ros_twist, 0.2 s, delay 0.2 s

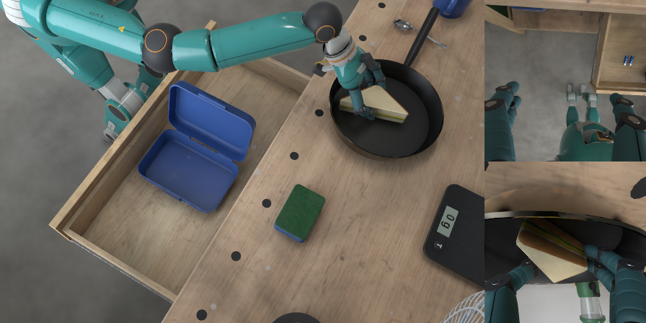R 821 -30 190, 62 15 -77, -22 98 1, 52, tips 0 -37 145, 12 34 146, -12 31 147. L 482 188 355, 0 0 -100, 0 -100 0, 126, tips 0 75 145, 12 -74 147, -12 -74 147. Camera 804 -625 976, -18 38 -91, 87 50 4

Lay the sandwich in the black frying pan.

right_twist: {linear: {x: 0.000, y: 0.000, z: -0.002}, angular: {x: 0.00, y: 0.00, z: 0.00}}
right_gripper: {position: 0.060}
right_thumb: {thumb_x: 0.000, thumb_y: -0.014, thumb_z: 0.001}
right_index: {index_x: 0.000, index_y: 0.015, index_z: 0.001}
right_middle: {middle_x: 0.000, middle_y: 0.014, middle_z: 0.001}
left_twist: {linear: {x: 0.000, y: 0.000, z: 0.000}, angular: {x: 0.00, y: 0.00, z: 0.00}}
left_gripper: {position: 0.126}
left_thumb: {thumb_x: 0.000, thumb_y: 0.000, thumb_z: 0.000}
left_index: {index_x: 0.000, index_y: 0.000, index_z: 0.000}
left_middle: {middle_x: 0.000, middle_y: 0.000, middle_z: 0.000}
